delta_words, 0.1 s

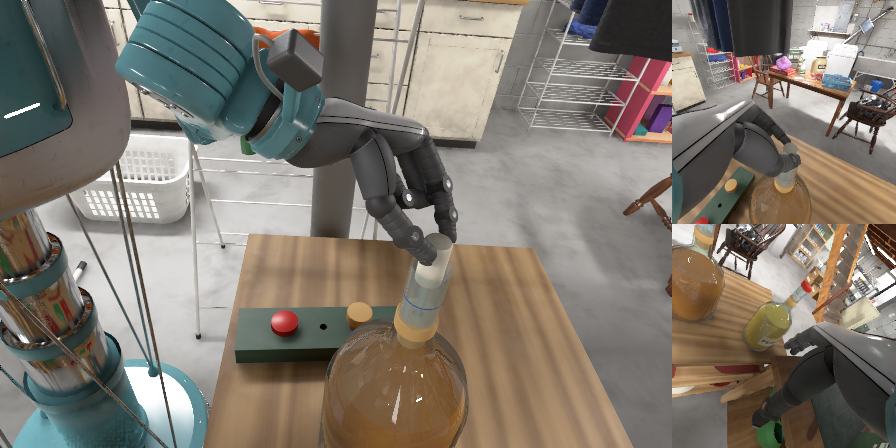R -258 287 155, 0 100 0, 76 0 -65, 96, tips 15 -12 123, 21 106 124, 4 106 125. L 96 235 271, 54 70 -47, -65 0 -76, 9, tips 16 -30 124, 16 -62 125, 7 -45 63. Base. Camera 622, 5 64 77, 100 -7 0

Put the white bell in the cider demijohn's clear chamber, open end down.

L down 10 close 9t502489497i502510497m500500500 B500500500
